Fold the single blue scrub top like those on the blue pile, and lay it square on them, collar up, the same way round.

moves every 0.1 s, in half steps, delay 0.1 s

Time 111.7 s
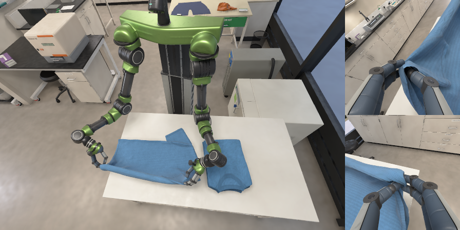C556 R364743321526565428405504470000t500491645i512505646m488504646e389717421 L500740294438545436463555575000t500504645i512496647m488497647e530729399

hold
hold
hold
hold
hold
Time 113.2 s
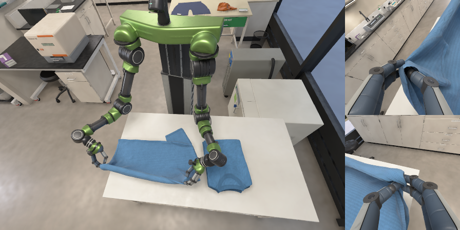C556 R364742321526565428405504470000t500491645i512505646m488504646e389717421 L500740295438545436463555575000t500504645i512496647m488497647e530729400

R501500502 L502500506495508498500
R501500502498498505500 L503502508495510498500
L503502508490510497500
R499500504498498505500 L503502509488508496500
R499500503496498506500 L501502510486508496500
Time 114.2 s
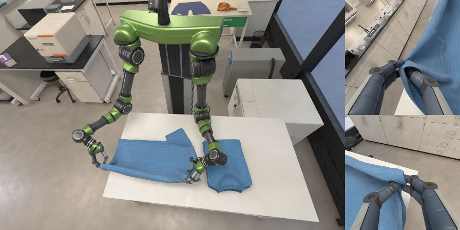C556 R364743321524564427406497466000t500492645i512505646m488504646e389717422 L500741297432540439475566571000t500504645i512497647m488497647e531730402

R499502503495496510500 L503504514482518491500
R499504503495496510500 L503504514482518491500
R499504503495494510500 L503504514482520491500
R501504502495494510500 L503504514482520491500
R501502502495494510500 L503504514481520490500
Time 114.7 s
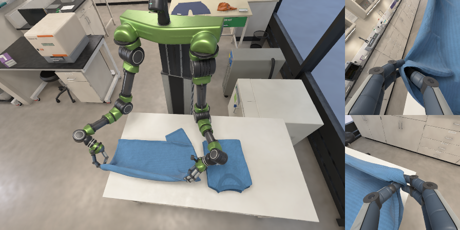C556 R364744321522563426407490464000t500492645i512505646m488504646e390718422 L501742300427537443487575565000t500504645i512497647m488497647e531730403

R501504502495494510500 L503506516481520490500
R499502503496494512500 L503504516481520490500
R499502503494492513500 L503504514483522489500
R499502503494492513500 L503504514483522489500
R501504502494492513500 L503504514483522489500
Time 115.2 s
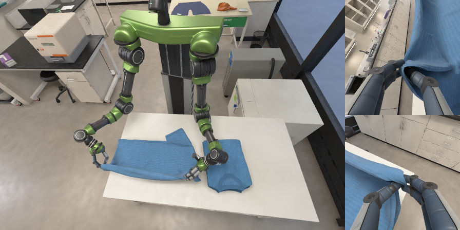C556 R363745321520562424410481460000t500492645i512505646m488504646e391718422 L501743303421535449502583555000t500504645i512497647m488497647e531730404

R499504503496492512500 L503504514483522489500
R499502503496492512500 L503504514483522489500
R499502503496492512500 L503504514485522488500
R501502502494492513500 L503504514485522488500
R501504502494492513500 L503504514485522488500
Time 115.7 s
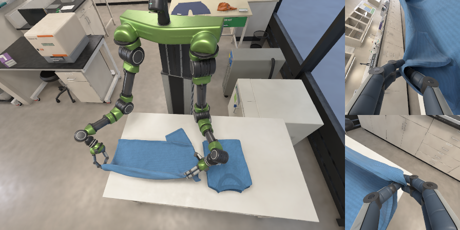C556 R363746321520561423415472456000t500492645i512505646m488504646e391719423 L501745305417536458517588544000t500504645i512497647m488497647e531730404

R499504503494490513500 L503502514485524488500
R499504503496490512500 L503502514485524488500
R499502503496490514500 L503502514485524488500
R499502503496490514500 L503504514485522488500
R499502503496490514500 L503504514487522488500
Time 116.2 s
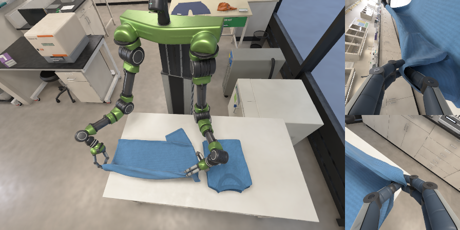C556 R363747321519560422421462451000t500492645i512505646m488504646e392719423 L502746308414540469531590530000t500504645i512497647m488497647e531730403

R499504503496490514500 L503504514487524488500
R499504503496488514500 L502504512487524488500
R499502503496488514500 L502502512487524488500
R499502503496488512500 L502502512489522487500
R498502501496490512500 L502502512490520489500
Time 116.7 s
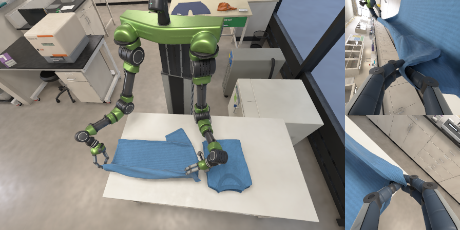C556 R362748321519560422430453446000t500492645i512505646m488504646e392719422 L502747311413545480542589515000t500504645i512497647m488496648e531730402

R500502500498490511500 L502502512490518491500m500526484
R500502500498492511500 L501502510492518490500
R501500502497492510500 L501502510493516492500t500471480
R499500503497492510500 L501502508493516492500
R499500503499492509500 L501502510494514494500
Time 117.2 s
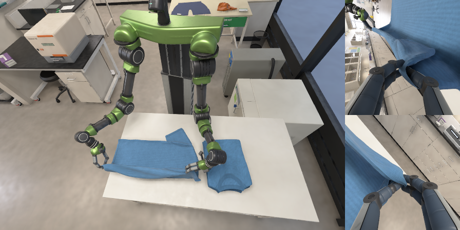C556 R362749321520560422437447443000t500492645i512505646m488504646e393719422 L502748313414550489550586503000t500504645i512497647m488496648e530730401

R501500502498492507500 L501500508495512493500
R501502502498494507500 L501500508495512493500
R501500502498494505500 L500500506496510495500
R501500502499496504500 L502500506496508495500
hold
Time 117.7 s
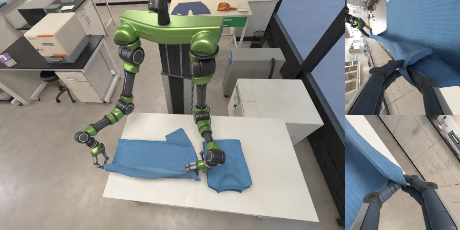C556 R362750321521560423443443441000t500492645i512505646m488504646e393719422 L502748314416554495554584495000t500504645i512497647m488496648e530730400

R501498502501498502500
hold
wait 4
L501500502
L501500502500502500500
L501502502
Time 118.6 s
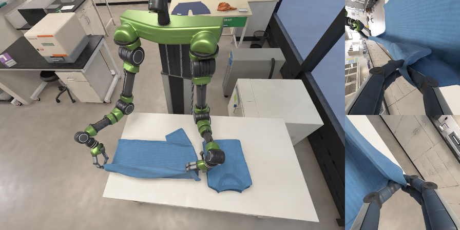C556 R362750321521560423445442440000t500492645i512505646m488504646e393718421 L503749315417555495555583494000t500504645i512497647m488496648e530730400

R501500502
L501502502
L500502500
L500504500
hold
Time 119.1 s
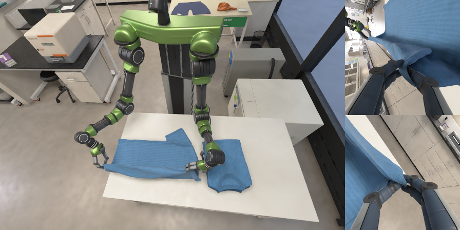C556 R362750321521560423445442440000t500492645i512505646m488504646e393718421 L503749315417555496555583493000t500504645i512497647m488496648e530730400

L500504500502502499500
R500498500
L502504499
L502504499
R500500500 L502504499
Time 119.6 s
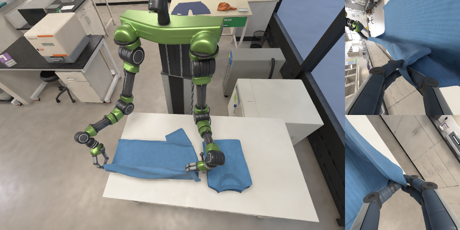C556 R362750321521560423445442440000t500492645i512505646m488504646e392718421 L502750314417555497555583494000t500504645i512497647m488496648e530729399

L500504500501500497500
L500504500
L500506500
R500500500 L502506499502502499500
L502506499
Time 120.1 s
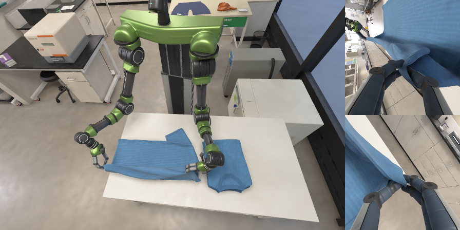C556 R362750320521560423445442440000t500492645i512505646m488504646e392718421 L502752314417556498556583495000t500504645i512497647m488496648e530729399

R500500500502498499500 L501506497
R500500500 L501506497
L501506497502502499500
R500502500 L499506498
L499508498
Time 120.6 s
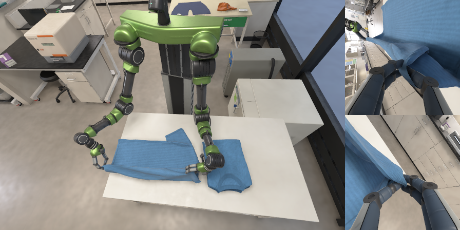C556 R362751320522561424445443439000t500492645i512505646m488504646e392718420 L503753313417556499556583495000t500504645i512497647m488496648e530729398

R499502498 L499508498501502497500
R499500498502498499500 L501508497
R499502498 L501506497501502497500
L501508497
R500502500503500501500 L501508497502502499500
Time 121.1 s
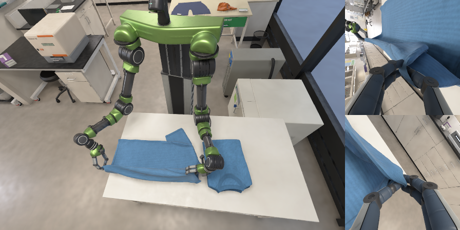C556 R361751319523562424446444438000t500492645i512505646m488504646e391717419 L502755312418557501557582495000t500504645i512497647m488496648e530728396

R499502498503498501500 L501508497
R499502498 L501506497502502499500
R499502498502498499500 L501506496
R499502498 L501506496504502499500
R499504498502498499500 L501506496
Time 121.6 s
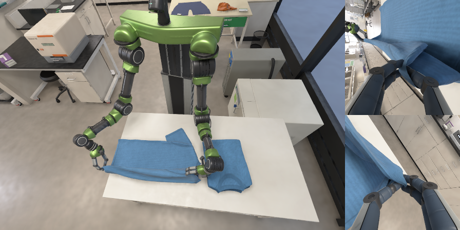C556 R361752319523563426446445436000t500492645i512505646m488504646e391716418 L502757311418558503557582496000t500504645i512497647m488496648e530728395

R499504498502498499500 L501508497
R499502498504498499500 L501508497501500497500
R499502498 L501506497
R499502498504498499500 L501506496
R499504498 L501506496
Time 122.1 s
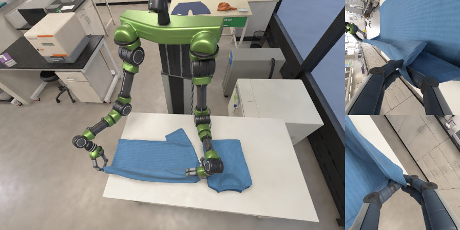C556 R361753318525564427446446435000t500492645i512505646m488504646e390714416 L502759310419559504558581497000t500504645i512497647m488496648e530727393

R499504496502498499500 L501506496500502500500
R499504496502498499500 L501506496
R497500499502498499500
hold
hold
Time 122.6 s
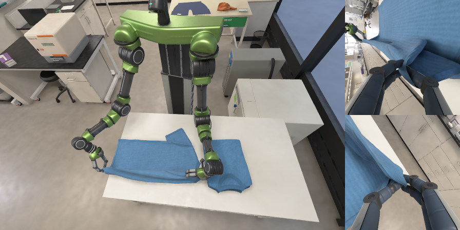C556 R361754317526565429447448433000t500492645i512505646m488504646e388713414 L502760309419559505559581497000t500504645i512497647m488496648e530727392

L501498502
hold
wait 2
R501504496 L501502496
R499510492499502503500 L501506491499500498500
R499518485497506503500 L500512483499502498500
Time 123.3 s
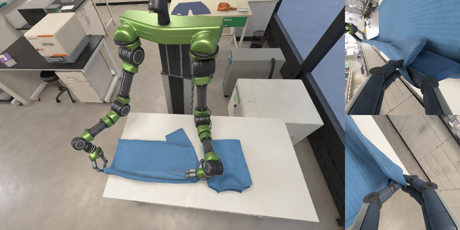C556 R361755316526565429447448433000t500492645i512505646m488504646e388713414 L502761308419559505559581497000t500504645i512497647m488496648e530727392

R498524482498508505500 L499514479
R496530478498508505500 L500518475499502498500
R497532473498510507500 L500522470499502496500
R496536472496510508500 L500526470
R496536472496512508500 L499526468499502496500
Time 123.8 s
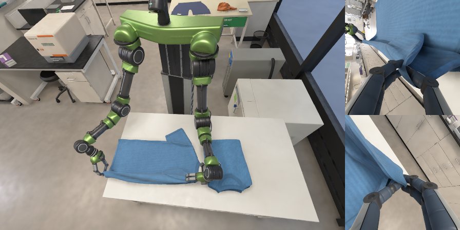C556 R360761311520565427445445437000t500492645i512505646m488504646e389712413 L502765303420560506560580496000t500504645i512497647m488496648e530725387

R495536474496512506500 L498526471499502496500
R498538475498510505500 L498526471499502496500
R498538475498508505500 L498528471499502496500
R498540475498506505500 L498530469498500494500
R497540473 L498530471
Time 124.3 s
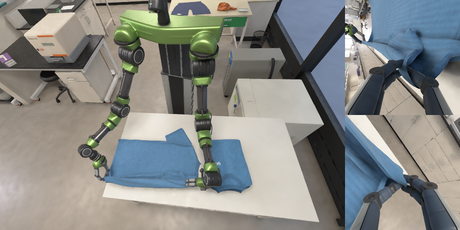C556 R359769305512564424443442442000t500492645i512505646m488504646e389710410 L502771296422562507562579494000t500504645i512497647m488496648e530722381

R498540475 L500532475500500494500
R500540481 L499532485500500494500
R501540491 L499532496500500494500
R501536504 L500528506498500494500
R502530516 L502526516498500494500
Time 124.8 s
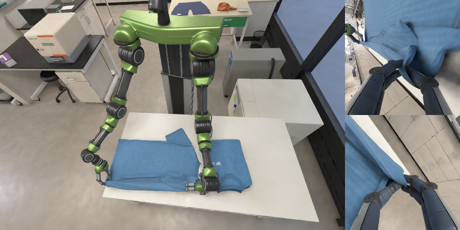C556 R358778301510564424443441443000t500492645i512505646m488504646e386703403 L501778292424565507565576494000t500504645i512497647m488496648e529719376

R502524523 L503520520
R502518525 L501516521499500496500
R502510518 L501510515
hold
hold
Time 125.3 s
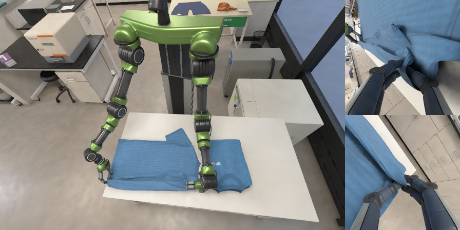C556 R359783304510564424443441443000t500492645i512505646m488504646e386704404 L502782295426567506567574494000t500504645i512497647m488496648e529721379

hold
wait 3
R502498506
hold
hold
hold
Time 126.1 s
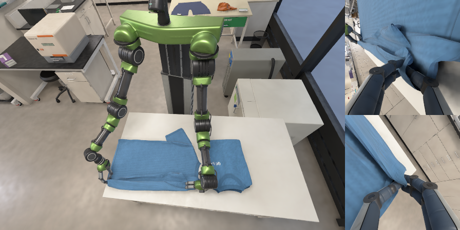C556 R359783304510564424443441443000t500492645i512505646m488504646e387705405 L502782295426567506567574494000t500504645i512497647m488496648e529721379

R501494502500502500500 L501490502500498500500
R503490501 L501482502501498502500
R502484499498504501500 L501470502501498504500
R502482499 L499464503499498504500
R502480499499504503500 L499458503500496506500
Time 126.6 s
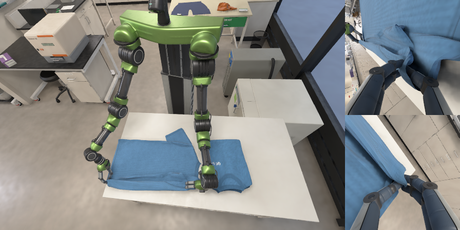C556 R359782304509564423442441444000t500492645i512505646m488504646e387706406 L502779295425566506566575495000t500504645i512497647m488496648e529721379

R502478499499504503500 L499452503500494506500
R501474497498504501500 L499444503501494508500
R501472497498506501500 L497440503501494508500
R502472495498506501500 L497436503501494508500
R503472497496506501500 L496436501501494508500
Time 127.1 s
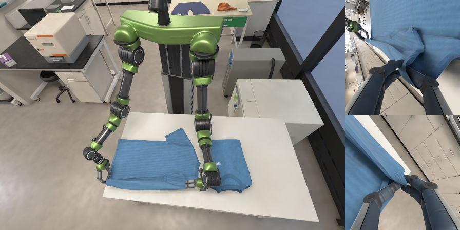C556 R359777303506563423441440446000t500492645i512505646m488504646e389709408 L501769295422562503562578498000t500504645i512497647m488496648e529722381

R502472495496506501500 L496434501500494506500
R501470497 L496434501500492506500
R501472497499506503500 L497434503500492506500
R501472497499506503500 L497436503500492506500
R501474497497506503500 L495438504500492506500
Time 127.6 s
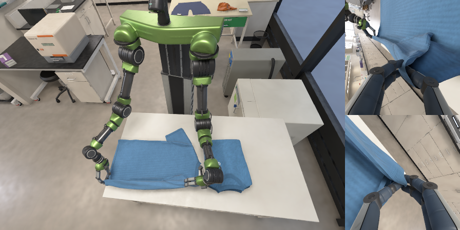C556 R359772302502562421440438450000t500492645i512505646m488504646e391711410 L500755295419559498559581501000t500504645i512497647m488496648e530722381

R501474496 L495442504500492506500
R501478497498504501500 L497450503500494506500
R501480497498504501500 L497456503500494506500
R500484500 L497464503
R500486500498502501500 L497470503499496503500
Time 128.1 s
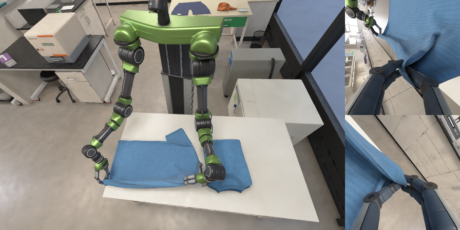C556 R359767301498561421439437453000t500492645i512505646m488504646e393713411 L499744295417555494555583504000t500504645i512497647m488497647e530722381

R500490500 L499480503
L499488503
hold
hold
hold
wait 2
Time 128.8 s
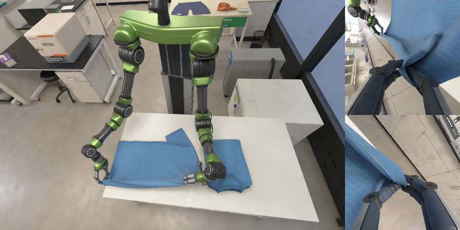C556 R359766300498560420438436453000t500492645i512505646m488504646e393713411 L499741295417555493555584505000t500504645i512497647m488497647e530722381

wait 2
R500500500 L500504500
R499504498 L501510497500502500500
R499506496 L502516495
R499508496 L504520492499504498500
R498510494 L503526490501506497500
R498512494 L502530489501506496500
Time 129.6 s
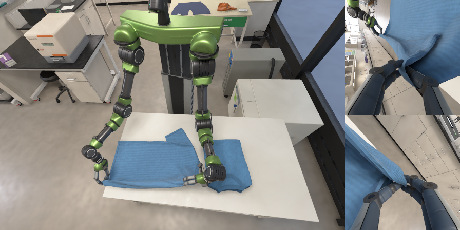C556 R359767300498560420438436453000t500492645i512505646m488504646e393712410 L499744294417555494555583504000t500504645i512497647m488497647e530722381

R497512492 L504534486501506496500
R499514492 L505536483499506496500
R499516492498500501500 L504538482499508496500
R499518490 L502540482499508496500
R498518488 L502538482499508496500
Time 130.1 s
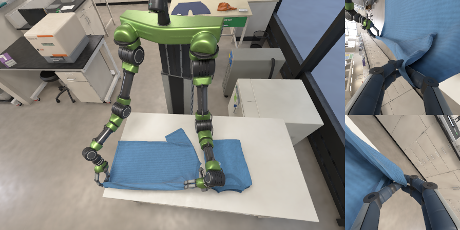C556 R358771297498560420438436454000t500492645i512505646m488504646e392710408 L500752291418557499557582501000t500504645i512497647m488496648e530720377

R498518488 L503538480499506496500
R499518490 L503540480
R499516492 L504540475501504496500
R501514496 L504540475
R501512502 L503540473
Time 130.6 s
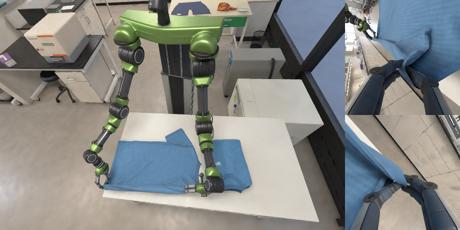C556 R358775295498560420438436454000t500492645i512505646m488504646e390706404 L500761286419559502559581499000t500504645i512497647m488496648e530717372

R501510510 L502540476499502496500
R502510518 L501538478499502496500
R503508527 L502532487499504496500
R502508529 L501528497499504496500
R501508527 L503522514498504494500
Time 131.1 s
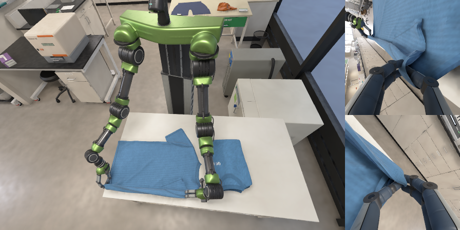C556 R358778297498560420439436454000t500492645i512505646m488504646e390707405 L500769281421561504561580497000t500504645i512497647m488496648e530713366

R502508525 L502520531500504494500
R502508523 L503518544500504494500
R502510523 L502518548500504494500
R501510521 L503522545498504494500
R502512523 L502524542
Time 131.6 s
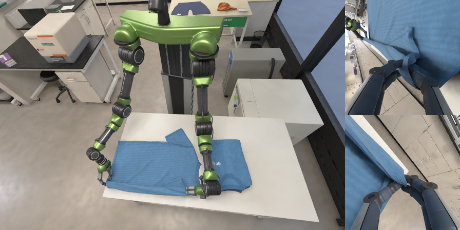C556 R358780301498560420439436454000t500492645i512505646m488504646e392711409 L501774287423564506564577495000t500504645i512497647m488496648e529716371

R503510520 L503524537499502496500
R502508518 L503524533
R502510516 L503520527501500497500
R501508515 L502520523501500497500
R500506511 L500516519
